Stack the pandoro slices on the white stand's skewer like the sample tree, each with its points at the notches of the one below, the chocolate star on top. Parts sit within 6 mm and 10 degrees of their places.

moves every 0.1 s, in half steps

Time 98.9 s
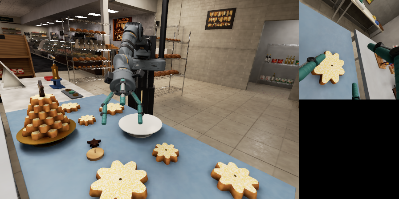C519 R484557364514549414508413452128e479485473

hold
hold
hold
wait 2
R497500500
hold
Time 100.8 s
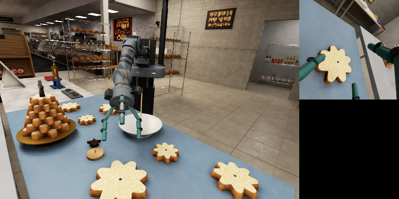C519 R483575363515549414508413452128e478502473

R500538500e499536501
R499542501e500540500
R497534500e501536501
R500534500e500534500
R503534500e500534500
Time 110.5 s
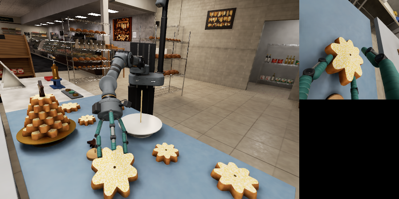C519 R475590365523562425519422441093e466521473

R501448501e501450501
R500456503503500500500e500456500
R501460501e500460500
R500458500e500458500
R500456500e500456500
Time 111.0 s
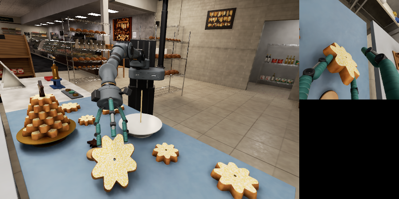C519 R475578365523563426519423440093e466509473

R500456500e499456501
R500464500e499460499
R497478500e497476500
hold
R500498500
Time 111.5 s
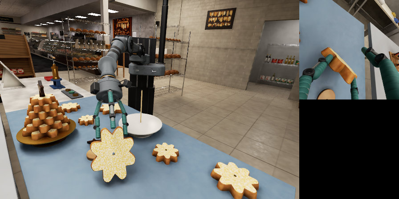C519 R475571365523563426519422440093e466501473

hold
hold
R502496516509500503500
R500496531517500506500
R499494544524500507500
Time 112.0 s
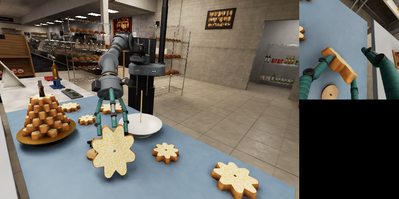C519 R475571369522569431521428434093e467497473

R499494550528500508500
R496494552530502510500
R496496552530502510500
R498494554530502510500
R498492551530502510500
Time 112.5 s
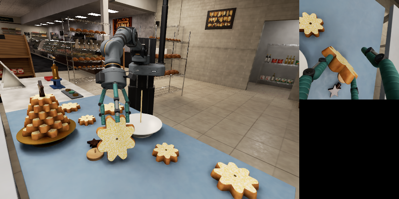C519 R475570381516585450525447419093e472490475

R505488541523502508500
R513482530514502506500
R520476520509502503500
R523472514504502501500
R530468513503502500500
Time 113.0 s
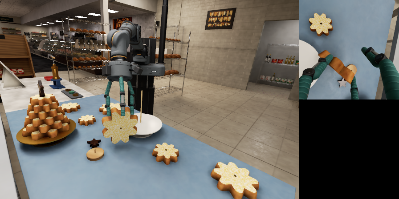C519 R479564389511591460525459413093e476486476

R534464514503502500500
R541460515
R544458518501498501500
R548454519503490503500
R552454521504480501500
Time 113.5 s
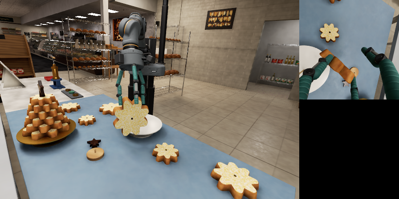C519 R491553393512592462529460413093e484477479

R550458521506470500500
R544464521506466500500
R540468525504464501500
R540470531504464501500
R538472541504466501500
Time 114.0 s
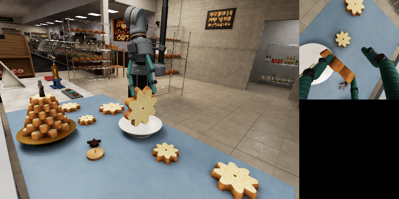C519 R503544400521593471556464426093e486475481

R534474548504466501500
R533476555504464501500
R529476559504466501500
R527478561504468501500
R524482561503470503500
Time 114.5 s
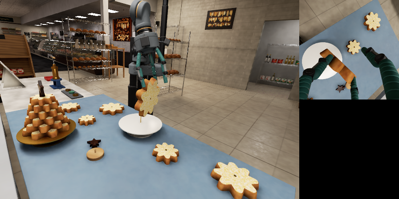C519 R511538414527594479576466444093e487465488

R523484559503472503500
R520484556504474501500
R516486549504478501500
R513490538501482501500
R507494521501490501500
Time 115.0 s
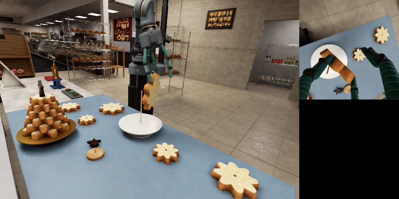C519 R516534427529595486587468463093e488458496

R501498507
hold
R500500500
hold
R497498503
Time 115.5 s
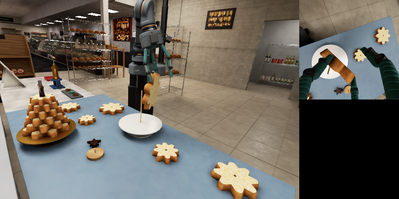C519 R516534428529595488588469464093e488458496

R487498507500500497500
R473498513499500496500
R462496519499500496500
R459494522499500496500
R462496521499500493500
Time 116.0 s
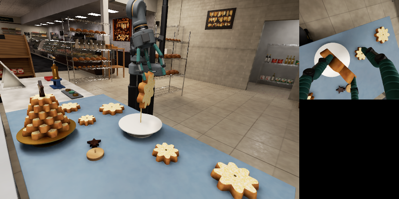C519 R508534432533593486586464464093e482454500

R461498520496500490500
R459498519494500486500
R459498519494500480500
R461502520493500476500
R462504519490500473500
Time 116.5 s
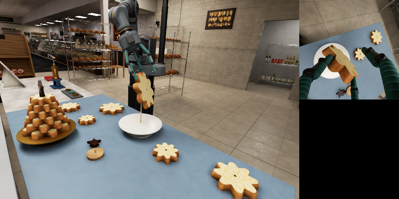C519 R498534437549585479578447468093e470451507

R463508517490500473500
R465514516491500475500
R468520516491500475500
R470526516493498476500
R475530514494498477500
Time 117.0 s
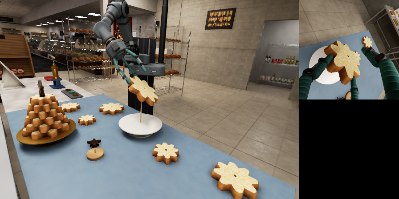C519 R488539441567569471564427474094e455453508

R480534511494500477500
R485534510494500480500
R490534507494500483500
R493536507494498486500
R496534504494498486500
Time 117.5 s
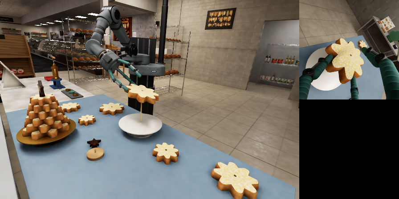C519 R484548443577554467550416480094e443462502

R497534503494500486500
R497536503496500487500
R497544503
R497554503500500497500
R500560503
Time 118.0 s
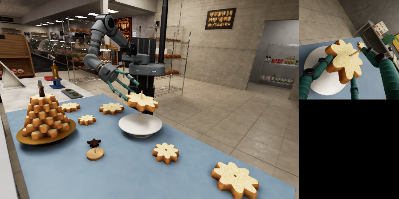C519 R483561443582546465543411482093e435474496

R500562503
R500564503
R500564503
R500564503501498501500
R501562504
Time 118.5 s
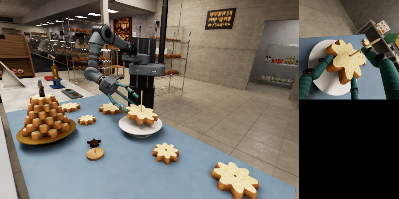C519 R483578443582546466543411482093e432488489

R501554504
R500544503
R501534501
R501526501
R501516501
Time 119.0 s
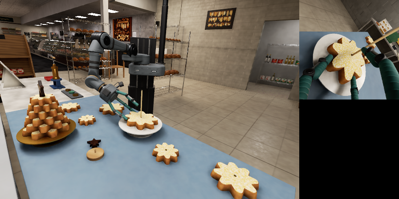C519 R483588443581547466543412482093e431498487

hold
hold
hold
R501498501500500500533
hold
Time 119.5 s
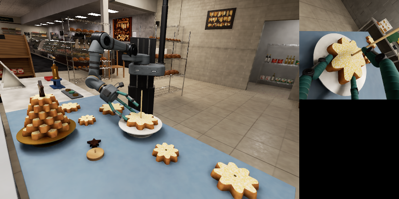C519 R483588443581547465543412482097e431498487

hold
R499500499
hold
hold
hold
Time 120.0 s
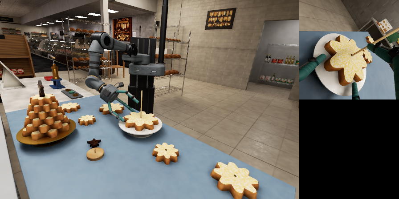C519 R483588443581547466543412482126e431498487

hold
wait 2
R494494503
R482482507
R470468513
R461460520
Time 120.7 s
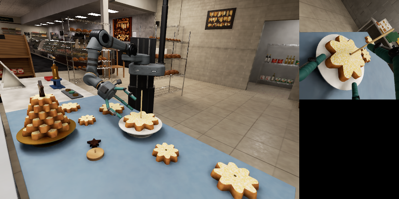C519 R479583445581547465544412482126e429495489

R454460530501502499500
R447468543501506499500
R444484560500510500500
R444502577501514501500
R447516585501516501500
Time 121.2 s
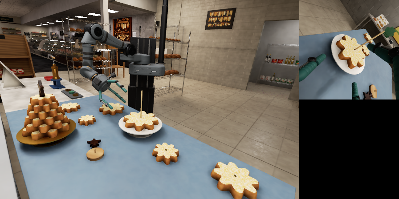C519 R464579461577548458543413477126e417486501

R448522587501516501500
R450524588503516503500
R448524589503518503500
R448522587503518503500
R448522587503516503500
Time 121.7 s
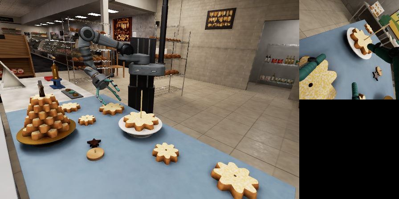C519 R450585483568551446540414469126e397489522

R448524587504516501500
R447524588504518501500
R451522584503516503500
R457518572503514503500
R466516557504510501500
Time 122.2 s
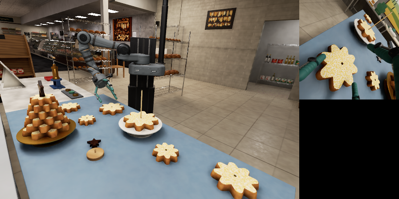C519 R436591507556553437536415461126e383494550

R475512543504508501500
R483508526
R493504510
R499502501
hold
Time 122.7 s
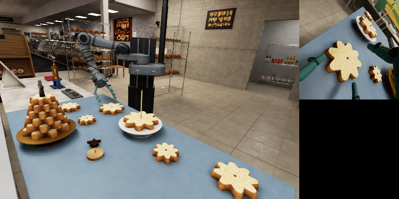C519 R433593512555554436535416459126e380495559

hold
R500500500500502500500
R499502499500502500491
R497510494500500500500
R494518492
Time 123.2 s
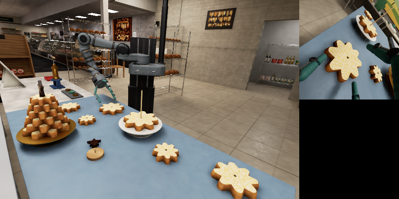C519 R432594511554554436535416459119e380496559

R493524490
R496528490
R501528490
R507524490
R507522490
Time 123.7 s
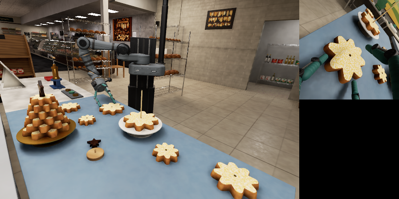C519 R433601509555554436535416459117e380503555

R506522491
R504514496
R501504499
hold
hold
hold
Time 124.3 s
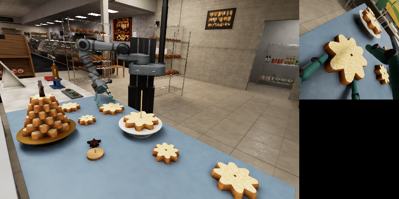C519 R433604508554554436535416459117e380506554

hold
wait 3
R501500499500498500469
hold
R500500500500500500500
hold
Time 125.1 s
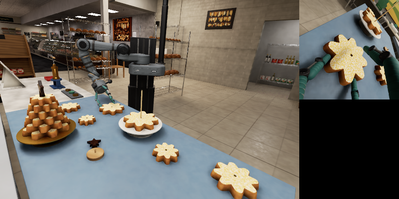C519 R433604508555554436535416459102e380506553

hold
hold
hold
hold
hold
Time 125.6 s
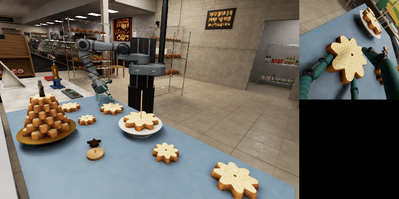C519 R433604508555554436535416459093e380506554

hold
hold
hold
hold
hold
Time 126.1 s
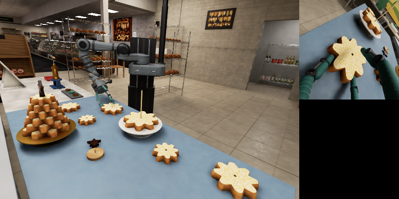C519 R433604508555554436535416459088e380506554

hold
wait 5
R500500500500500500496
hold
hold
hold
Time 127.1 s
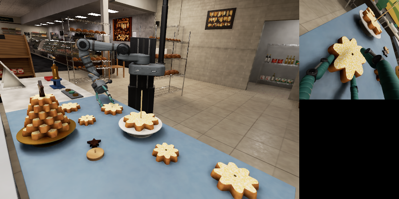C519 R433604508555554436535416459086e380506554

R499494496503498503500
R494482489510496510500
R489468480518496515500
R484458476523494520500
R481454473524492524500
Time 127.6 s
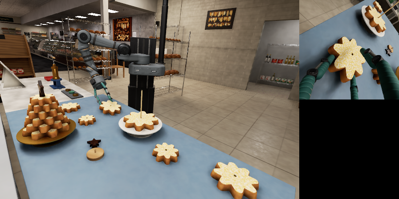C519 R431597504550567445545426450085e387489543

R481454473526492525500
R486456475524492524500
R489458477524492524500
R487458479524494524500
R489458480526494525500
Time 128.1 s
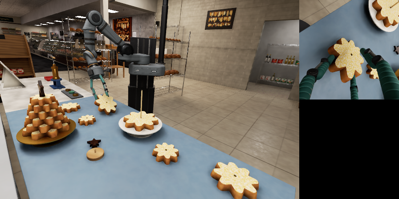C519 R427585497535588467563452439084e411463529

R487456482520494522500
R487456482514496517500
R487456487507498510500
R489454492503498506500
R493450490501498501500
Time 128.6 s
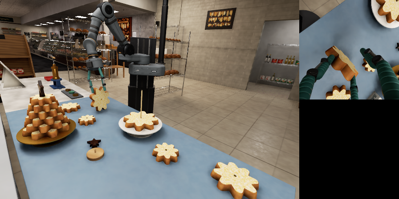C519 R425574494523595479571469437085e428451530

R500444480
R510448459
R522460432
R530468412
R535472405
